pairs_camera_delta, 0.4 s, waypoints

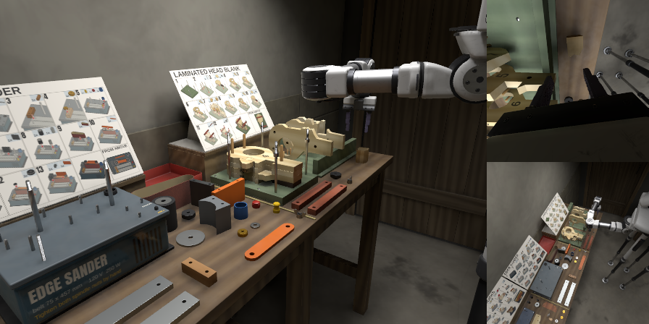R 433 -128 1261, 2 94 33, 91 12 -40, 57. Base. Camera 1248, -2 -94 -33

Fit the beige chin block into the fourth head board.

position x=+43 y=+39 z=+37 rotation rx=+0.3 ry=+7.2 rz=+1.9 | base forward=+0 left=+0 turn_left=+0.0
